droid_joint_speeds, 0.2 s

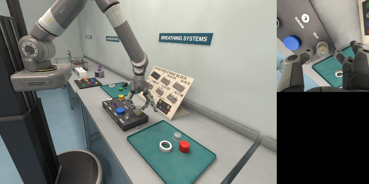R joints 12 39 -3 110 -4 34 -13, 558 -131 99, 2 0 -100, 97 -26 2, 35, tips 0 -32 176, 30 95 176, 0 27 178, -30 101 174. Torso joints 849. Base. Camera 355 -786 487, 26 88 -39, 96 -27 4

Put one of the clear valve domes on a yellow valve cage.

[0.00, 0.08, 0.01, -0.01, 0.03, -0.08, 0.02, 0.86, 0.000, 0.000, 0.000, 0.000, 0.000, 0.000, 0.000, 0.000, 0.000, 0.000, 0.000, 0.000, 0.000, 0.000, 0.000, 0.00]
